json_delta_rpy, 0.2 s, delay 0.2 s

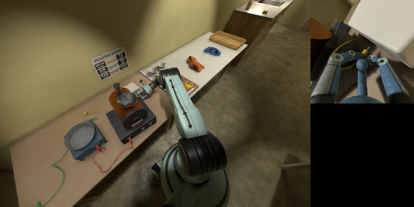R 550 -115 50, 19 91 -36, 10 -38 -92, 11, tips 0 -10 141, -4 9 141, 18 -10 95. Base. Camera 24 160 772, 42 -40 -82, -68 -73 0

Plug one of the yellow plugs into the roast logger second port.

{"arm": {"position": {"x": 1.0, "y": 8.4, "z": -1.0}, "grip": 0.00, "thumb": {"thumb_x": 0.0, "thumb_y": -7.3, "thumb_z": 4.6}, "index": {"index_x": 6.6, "index_y": 10.5, "index_z": 6.0}}}
